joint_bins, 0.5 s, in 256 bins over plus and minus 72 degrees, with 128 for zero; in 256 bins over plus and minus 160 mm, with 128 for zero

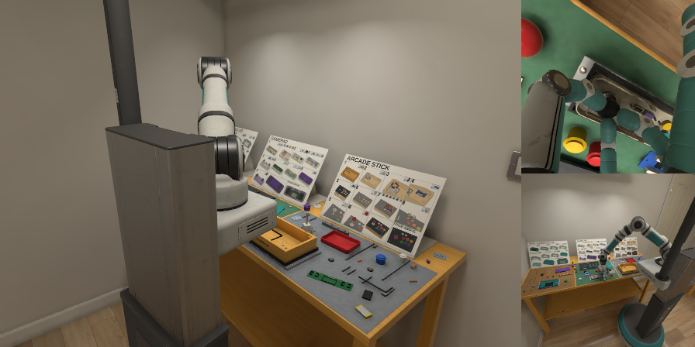R joints -52 50 97 0 33 -8, 400 432 882, 0 0 -100, 50 86 0, 19, tips 0 -17 133, 102 -33 138, 10 15 134, -10 15 133, -102 -33 138. Torso joints 793. Base. Camera -395 -574 1465, 69 65 -31, 69 -72 1

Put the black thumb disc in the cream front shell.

128 129 128 128 127 128 6 128 128 128 128 128 128 128 127 127 128 128 128 128 128 128 128 128 128 128
